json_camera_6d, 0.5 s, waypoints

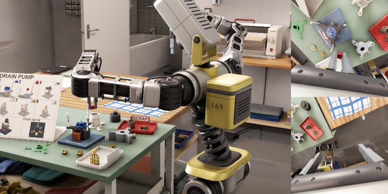R 165 -226 2054, 0 96 27, 60 -22 77, 110. L -224 38 1813, 1 96 27, 94 -10 34, 15. Base. Camera 704, 0 -96 -27
{"right": {"position": [0.165, -0.226, 2.054], "rotation": [-0.798, -0.168, 0.579, 0.602, -0.217, 0.768], "gripper": 0.110}, "left": {"position": [-0.224, 0.038, 1.813], "rotation": [-0.354, -0.248, 0.902, 0.935, -0.102, 0.339], "gripper": 0.015}, "base": [0.000, 0.000, 0.000]}

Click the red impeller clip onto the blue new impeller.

{"right": {"position": [0.165, -0.226, 2.054], "rotation": [-0.798, -0.167, 0.579, 0.602, -0.217, 0.768], "gripper": 0.110}, "left": {"position": [-0.281, 0.036, 1.838], "rotation": [-0.355, -0.253, 0.900, 0.935, -0.096, 0.341], "gripper": 0.000}, "base": [0.000, 0.000, 0.000]}
